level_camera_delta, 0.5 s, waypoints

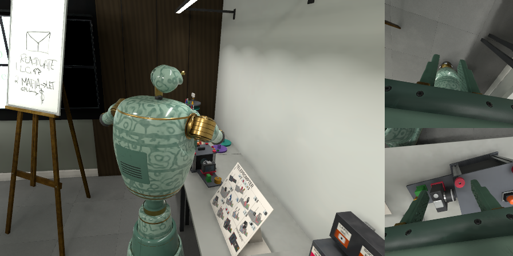R 33 693 1535, 0 100 0, -32 0 95, 77. L -488 735 1765, 0 100 0, 97 0 24, 35. Base. Camera 919, 1 35 94, 100 -4 0

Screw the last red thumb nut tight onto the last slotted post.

R493482484499500500511 L500500500
